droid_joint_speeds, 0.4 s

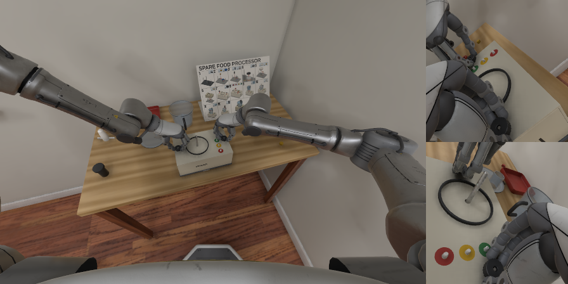R joints 51 44 -64 111 57 -53 12, 601 -47 121, 1 1 -100, 46 89 1, 20, tips 15 31 134, 25 67 134, 7 68 134, -11 47 60. L joints 96 57 -133 118 68 2 10, 545 150 120, 1 -3 -100, -18 98 -3, 19, tips 15 -31 134, 25 -65 134, 7 -66 134, -11 -46 61. Torso joints 834. Base. Head 0 52. Camera 132 2 685, 62 0 -79, 0 -100 0

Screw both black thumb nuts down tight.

[-0.20, -0.13, 0.10, 0.13, -0.72, -0.39, 0.92, 0.97, 0.003, 0.024, -0.008, -0.002, -0.016, -0.005, -0.002, -0.013, -0.007, -0.003, -0.001, 0.000, 0.14, -0.26, -0.45, -0.49, -1.63, 0.83, 1.13, 0.95, -0.001, 0.015, 0.003, -0.001, -0.004, 0.002, 0.000, -0.007, 0.001, 0.000, 0.000, 0.000, -0.005, 0.000, 0.000, 0.000, 0.00, 0.00]
